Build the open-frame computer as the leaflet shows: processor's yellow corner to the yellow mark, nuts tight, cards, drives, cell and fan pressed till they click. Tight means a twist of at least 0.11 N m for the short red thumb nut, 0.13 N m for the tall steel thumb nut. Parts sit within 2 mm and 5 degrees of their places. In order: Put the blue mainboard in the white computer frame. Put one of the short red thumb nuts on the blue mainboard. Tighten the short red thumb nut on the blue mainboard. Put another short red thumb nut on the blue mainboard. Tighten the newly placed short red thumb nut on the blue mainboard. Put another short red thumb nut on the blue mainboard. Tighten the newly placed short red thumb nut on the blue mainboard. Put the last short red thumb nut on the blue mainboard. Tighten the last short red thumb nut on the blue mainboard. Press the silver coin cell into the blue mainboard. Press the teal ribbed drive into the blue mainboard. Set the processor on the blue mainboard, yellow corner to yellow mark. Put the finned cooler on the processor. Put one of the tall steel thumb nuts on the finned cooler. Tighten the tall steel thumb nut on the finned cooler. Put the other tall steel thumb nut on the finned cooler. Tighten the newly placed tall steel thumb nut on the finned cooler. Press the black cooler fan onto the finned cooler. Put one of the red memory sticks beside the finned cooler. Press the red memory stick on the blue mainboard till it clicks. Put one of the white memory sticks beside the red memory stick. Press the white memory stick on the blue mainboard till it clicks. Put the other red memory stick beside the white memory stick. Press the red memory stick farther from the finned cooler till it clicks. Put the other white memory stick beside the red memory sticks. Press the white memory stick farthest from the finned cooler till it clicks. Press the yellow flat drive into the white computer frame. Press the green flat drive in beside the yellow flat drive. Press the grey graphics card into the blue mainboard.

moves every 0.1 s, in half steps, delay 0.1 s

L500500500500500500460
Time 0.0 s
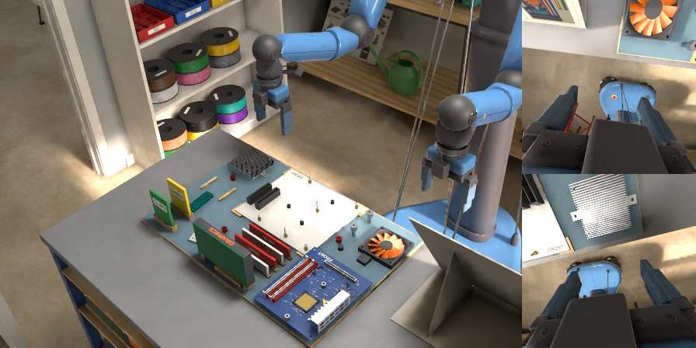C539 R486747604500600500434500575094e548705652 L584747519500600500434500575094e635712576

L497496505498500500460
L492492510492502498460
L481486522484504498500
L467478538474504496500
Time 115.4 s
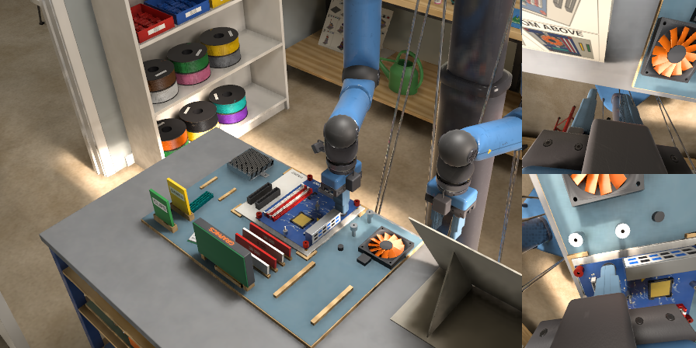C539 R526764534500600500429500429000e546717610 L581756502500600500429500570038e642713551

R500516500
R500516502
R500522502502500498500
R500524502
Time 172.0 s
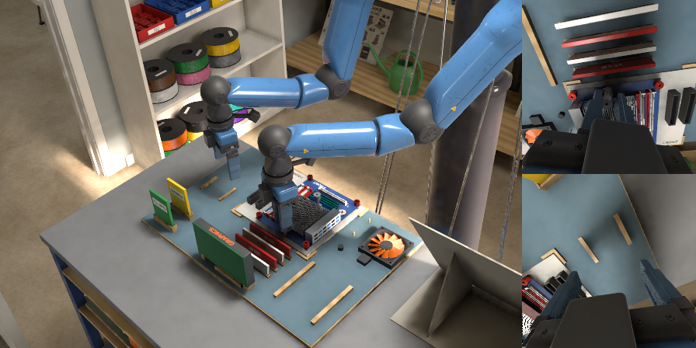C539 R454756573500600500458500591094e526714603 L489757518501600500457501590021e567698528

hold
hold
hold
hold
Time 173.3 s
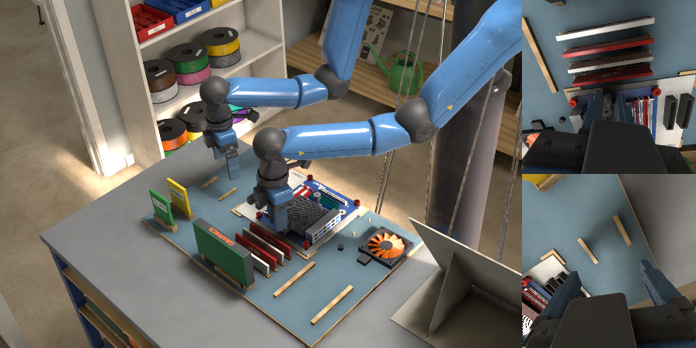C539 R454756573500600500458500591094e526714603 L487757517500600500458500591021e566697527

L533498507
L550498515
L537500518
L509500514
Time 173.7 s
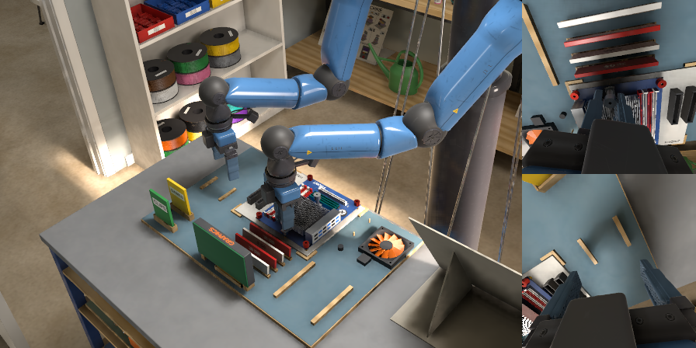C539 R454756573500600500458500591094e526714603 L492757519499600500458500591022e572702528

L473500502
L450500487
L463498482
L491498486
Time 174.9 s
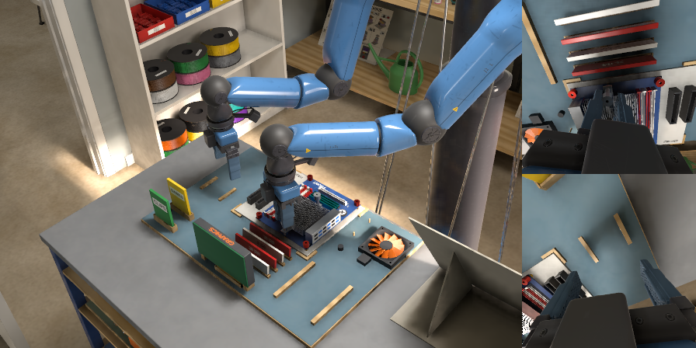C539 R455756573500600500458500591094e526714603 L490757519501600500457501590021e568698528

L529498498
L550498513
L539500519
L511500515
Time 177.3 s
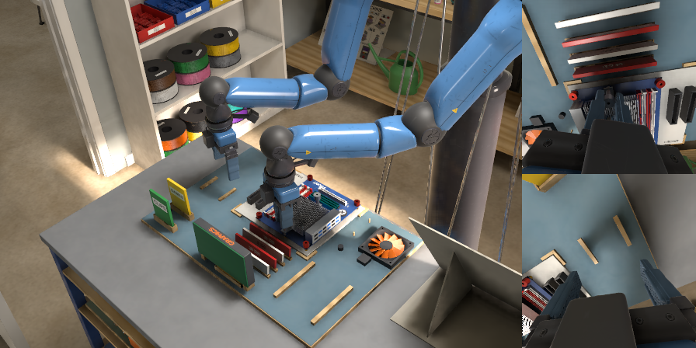C539 R454756573500600500458500591094e526714603 L491757519500600500459500591016e570700528

L502498500500558500500
L502498500500522500500
hold
L500498500500502500500
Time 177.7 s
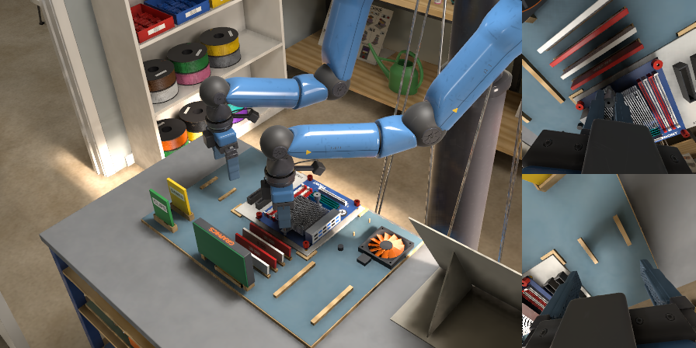C539 R454756573500600500458500591094e526714603 L491757519500600500496500600017e570700528

L500498500500508500500
L500498500500540500500
L500498500500572500500
L500498500500586500500
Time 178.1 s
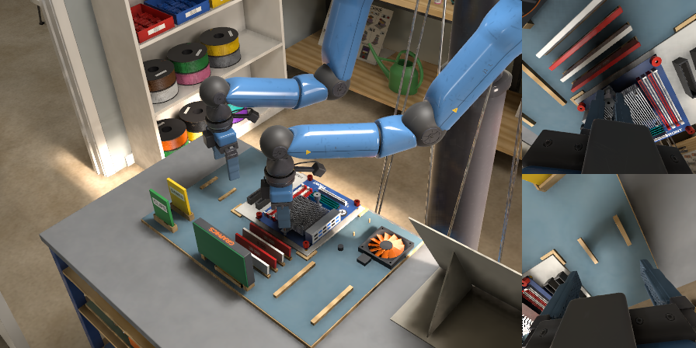C539 R454756573500600500458500591094e526714603 L491757519500600500509500600017e570700528

L500498500500584500510
L500500500500552500505
hold
hold
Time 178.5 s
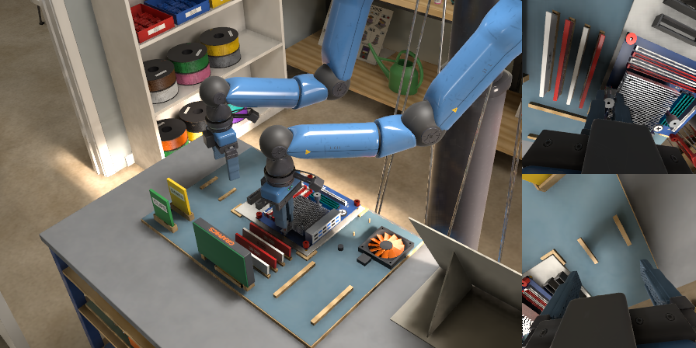C539 R454756573500600500458500591094e526714603 L491757519500600500557500582016e570700528

hold
hold
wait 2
L502496500
L502482500
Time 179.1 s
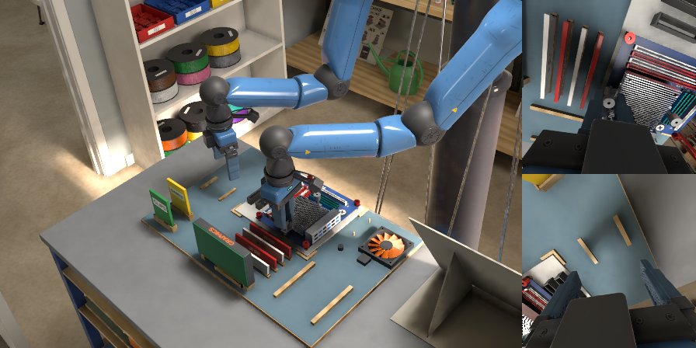C539 R454756573500600500458500591094e526714603 L491757519500600500560500580021e570700528

L504470499500498500540
L519468496500486500540
L539474492500472500540
L564488488500456500540
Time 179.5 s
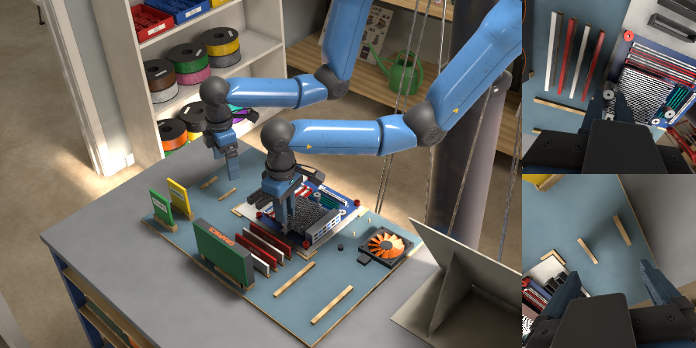C539 R454756573500600500458500591094e526714603 L493752518500600500556500583021e571701528

L584502482500442500540
L595512478500434500540
L597514479500430498539
L595514478500430498500
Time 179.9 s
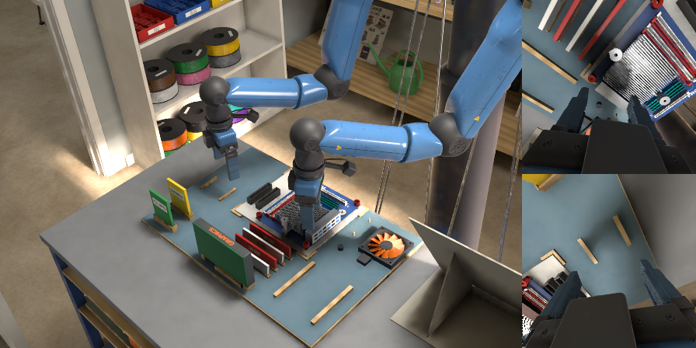C539 R454756573500600500458500591094e526714603 L509752514499600500518500598070e587709528

L595514480500432498500
L595522480500432500500
L592528482500434500500
L586530482500438498500
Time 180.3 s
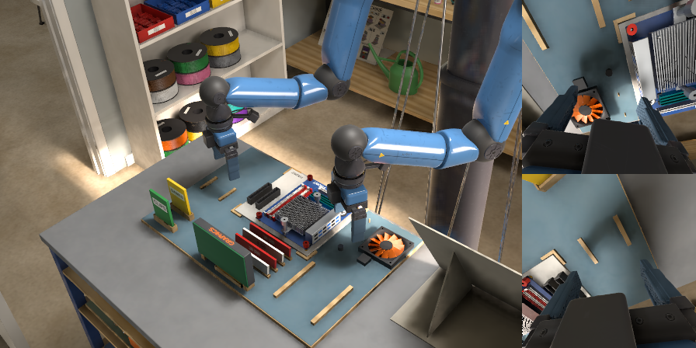C539 R454756573500600500458500591094e526714603 L530755510499600500466499594094e606715530

L578528483500444498500
L556520488498460498500
L532512493498476500500
L515506497500488500500
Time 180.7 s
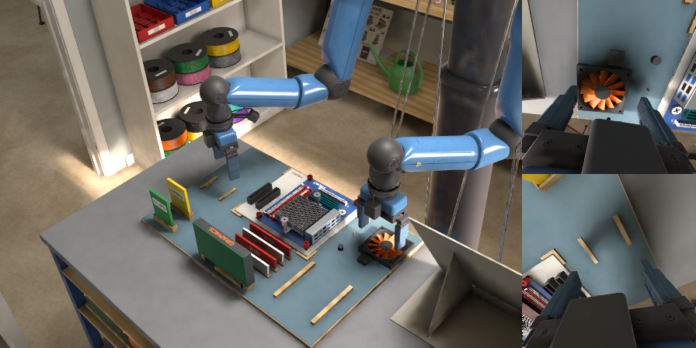C539 R454756573500600500458500591094e526714603 L547761506500600500431500572094e620717534

hold
L500500500
hold
hold
hold
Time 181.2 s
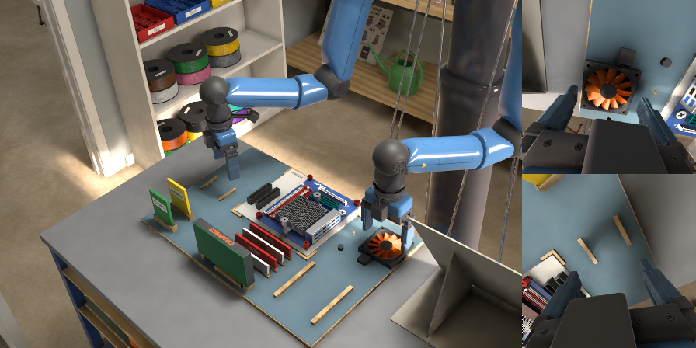C539 R454756573500600500458500591094e526714603 L549762506500600500427500569094e622717535

hold
L502498502
hold
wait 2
L500516498500502500500
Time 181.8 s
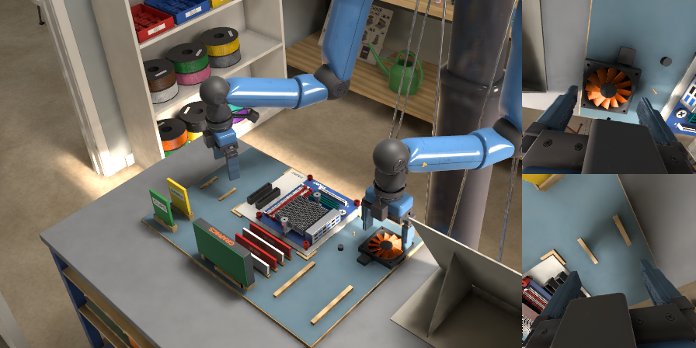C539 R454756573500600500458500591094e526714603 L549762506500600500427500569094e622717535

L500532498
L500538500
L500536500
L500522500
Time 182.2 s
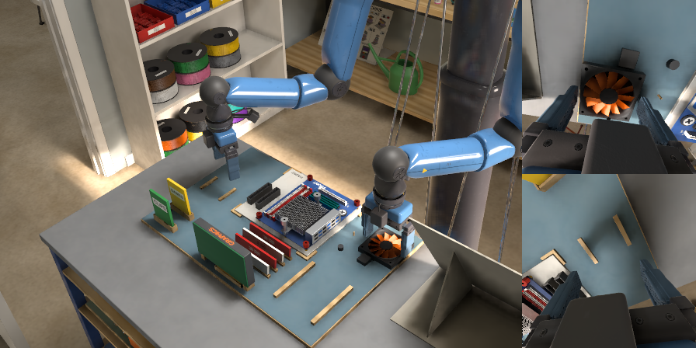C539 R454756573500600500458500591094e526714603 L549767506500600500428500569094e623717535

hold
hold
L500498500500500500486
hold
L500500500
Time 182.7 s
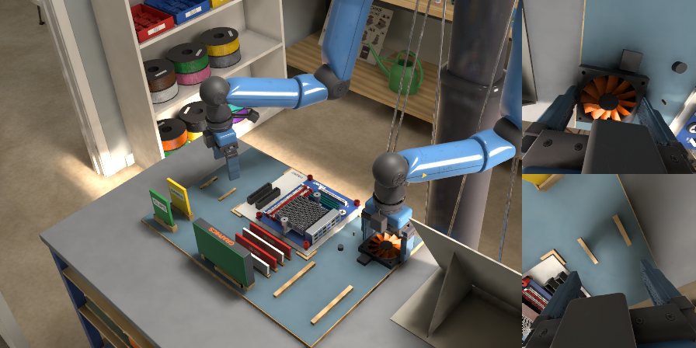C539 R454756573500600500458500591094e526714603 L549770506500600500428500569094e623717535

hold
hold
hold
L500484500
L495468503
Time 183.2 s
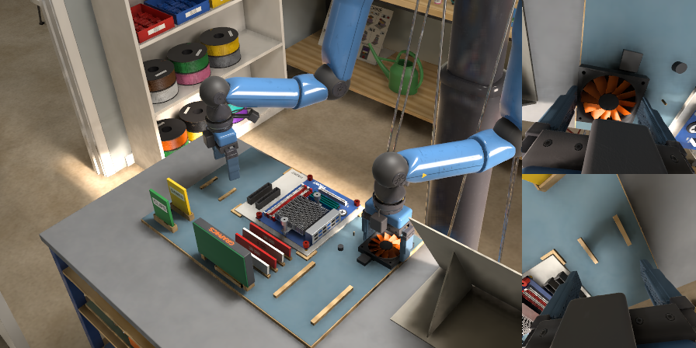C539 R454756573500600500458500591094e526714603 L549770506500600500428500569091e623717535

L477454511
L454446521
L431446532500502500500
L413450540
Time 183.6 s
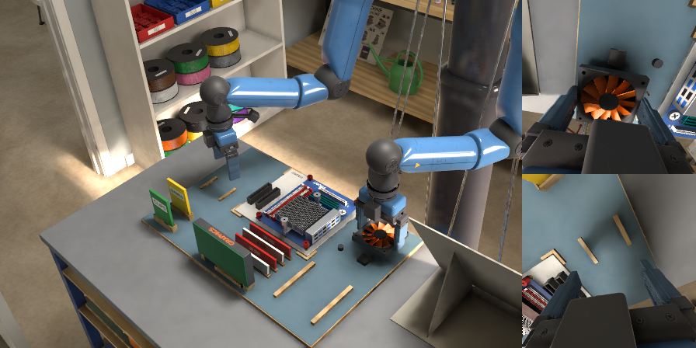C539 R454756573500600500458500591094e526714603 L545762507500600500428500569091e618717533

L406458545500502498500
L404466546
L401472548
L403480548
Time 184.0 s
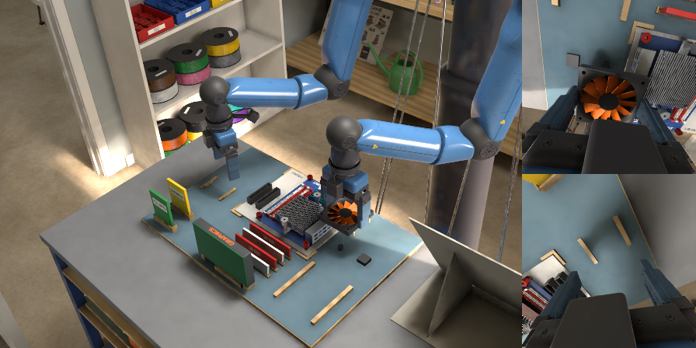C539 R454756573500600500458500591094e526714603 L524752518501600500429501570091e599714531

L410492543502502502500
L422504536
L450516524
L477522511
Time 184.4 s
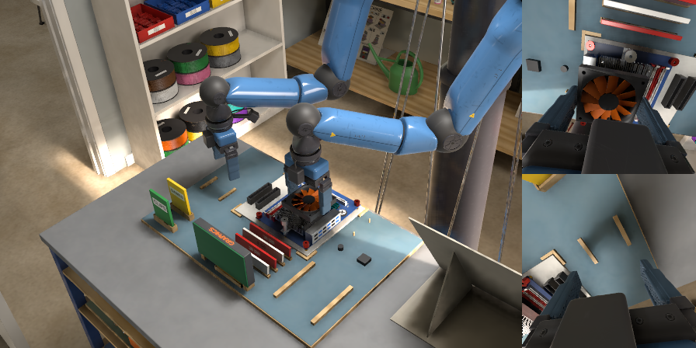C539 R454756573500600500458500591094e526714603 L506750526501600500430501571091e582707532

L495516503
hold
hold
hold
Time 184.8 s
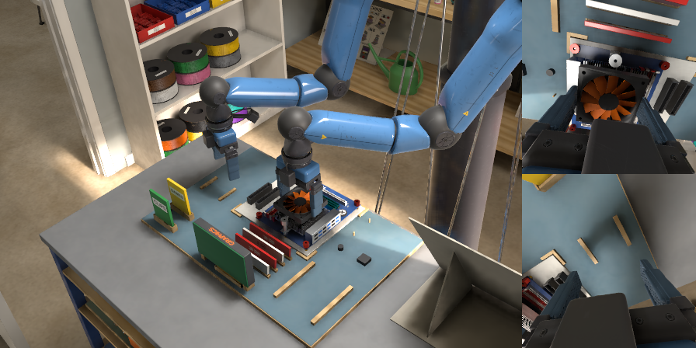C539 R454756573500600500458500591094e526714603 L501753529500600500430500571091e580706533

L500512498
L500522498
L502520500
L502512500
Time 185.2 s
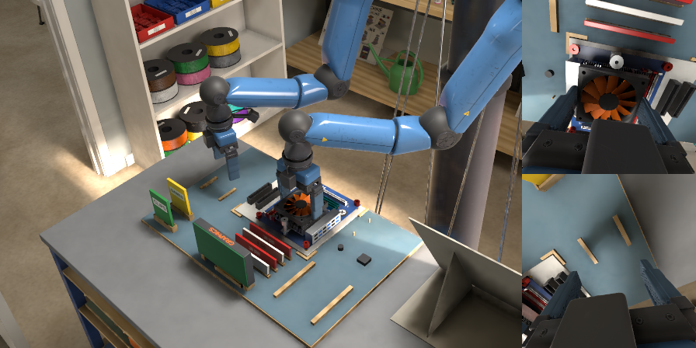C539 R454756573500600500458500591094e526714603 L501756529500600500430500571091e580706532

L502510500
L500512500
hold
hold
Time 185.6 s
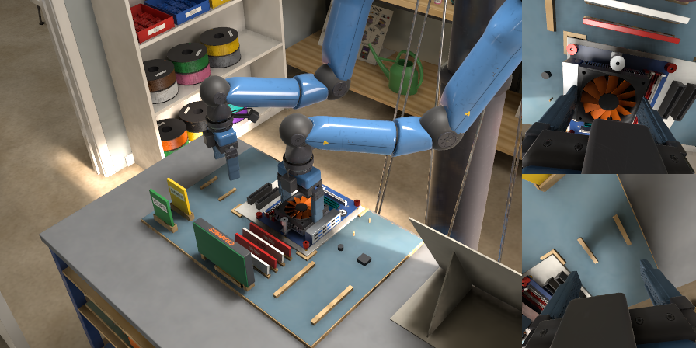C539 R454756573500600500458500591094e526714603 L501758529500600500430500571091e581707533

L500512498
L500516498
L500522498
L500526498
L500526498
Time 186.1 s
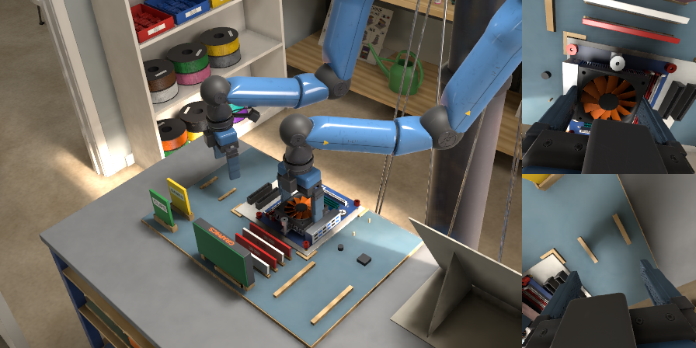C539 R455756573500600500458500591094e526714603 L501758529500600500430500571091e580706533

hold
hold
L500510498
L500498500
L500496500
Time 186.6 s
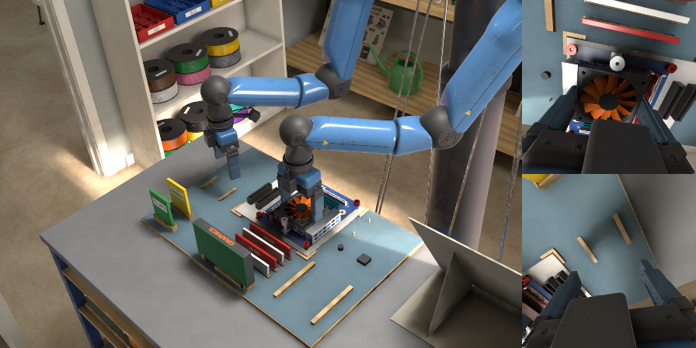C539 R455756573500600500458500591094e526714603 L501758529500600500430500571091e580706533

hold
hold
hold
L500498500
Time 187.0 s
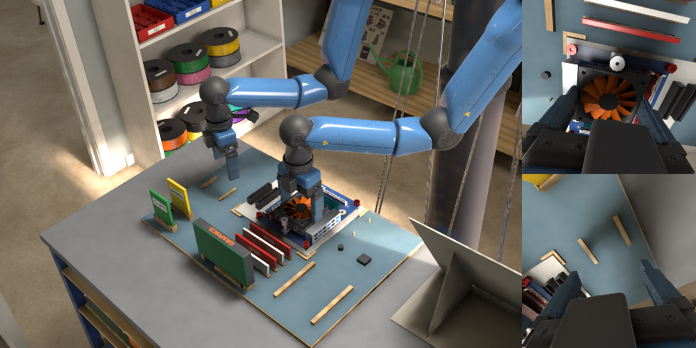C539 R454756573500600500458500591094e526714603 L501758529500600500430500571091e581707533

L500500500500500500510
hold
hold
hold
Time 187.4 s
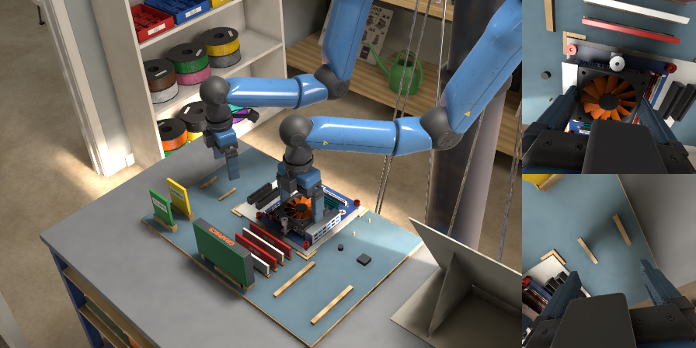C539 R454756573500600500458500591094e526714603 L501758529500600500430500571094e581707533

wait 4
R500498498500498500460 L500498500
R505498489500488500460 L500486500
R509496477500474500460 L502470498
R518492457500454500500 L510458492
R524488438500436500500 L521456480
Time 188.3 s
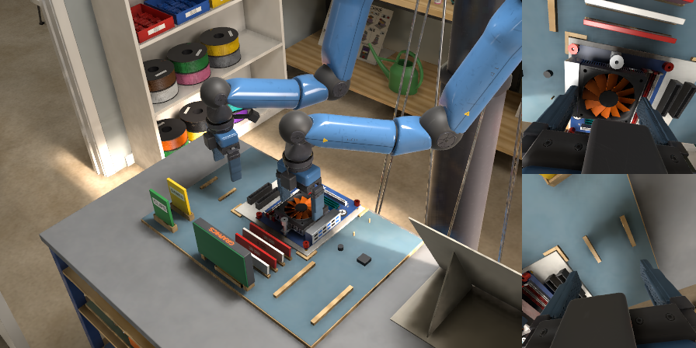C539 R455756571500600500449500586094e526714602 L501755529500600500430500571094e581707533

R529486427500422500460 L544472461
R532486421500416500460 L566490441
R532486419498416500460 L579500430
R530486419498416500500 L584504429
